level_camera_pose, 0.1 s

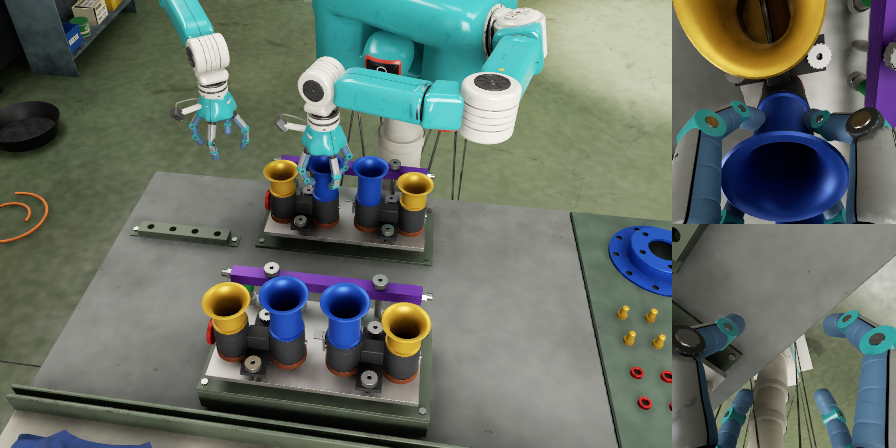R -251 772 1073, 0 100 0, 14 0 99, 81, tips 0 -47 123, 47 0 123, 0 47 123, -47 0 123. L -18 748 925, 2 100 0, -45 1 89, 44, tips 0 28 121, 28 0 121, 0 -29 122, -29 0 122. Base. Camera 916, 0 69 72, 100 0 0
R437693518500600500514500599081t500500500i500500500m500500500r500500500 L495687481502600500455501589044t500500500i500500500m500500500r500500500 B500500500

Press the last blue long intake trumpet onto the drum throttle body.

Rt500501500r499500500 L495686481502600500455501589039t500501500
